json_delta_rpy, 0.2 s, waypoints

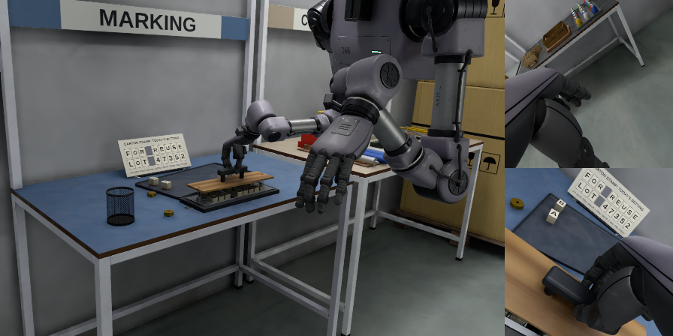R 241 -410 100, 0 0 -100, 33 -94 0, 18, tips 15 31 124, 22 63 125, 5 63 125, -12 43 56, -28 40 51. L 380 331 260, 1 0 -100, -91 -42 -1, 96, tips 15 12 123, 26 -105 124, 5 -106 125, -16 -106 122, -40 -102 103. Base. Camera 812 952 501, -41 -87 -26, -91 41 5

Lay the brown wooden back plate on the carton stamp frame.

{"right": {"position": {"x": -0.2, "y": -0.1, "z": 0.4}, "rotation": {"roll": 0.1, "pitch": 0.1, "yaw": 0.0}, "grip": 0.03, "thumb": {"thumb_x": 2.9, "thumb_y": 24.1, "thumb_z": -9.0}, "index": {"index_x": -1.0, "index_y": -14.0, "index_z": -4.9}, "middle": {"middle_x": 0.0, "middle_y": -11.8, "middle_z": -4.9}, "ring": {"ring_x": 0.2, "ring_y": 0.1, "ring_z": 0.0}, "little": {"little_x": 0.2, "little_y": 0.1, "little_z": -0.1}}, "left": {"position": {"x": -0.1, "y": -0.1, "z": 0.0}, "thumb": {"thumb_x": 0.0, "thumb_y": -0.1, "thumb_z": 0.0}, "middle": {"middle_x": 0.0, "middle_y": 0.1, "middle_z": 0.0}}, "base": {"forward": -0.1, "left": -0.1, "turn_left": 0.0}}
